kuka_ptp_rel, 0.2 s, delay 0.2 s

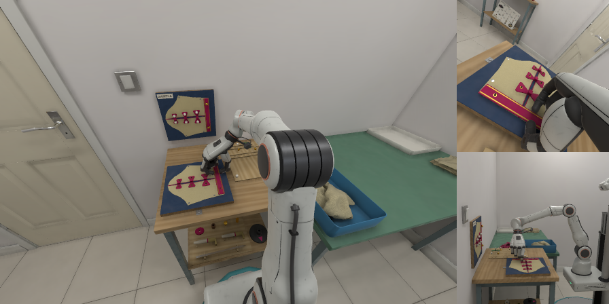R joints 7 17 94 10 94 -134, 565 66 17, -4 0 -100, 3 100 0, 11, tips 25 43 155, 25 86 156, 9 64 89, -14 61 79, -31 59 72. Torso joints 271. Base. Head -14 37. Camera 26 136 553, 78 -19 -60, -24 -97 0

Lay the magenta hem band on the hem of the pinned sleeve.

GRIP(12.9)
SET_thumb({thumb_x 0.0, thumb_y -1.5, thumb_z 0.5})
SET_index({index_x 0.0, index_y 1.5, index_z 0.6})
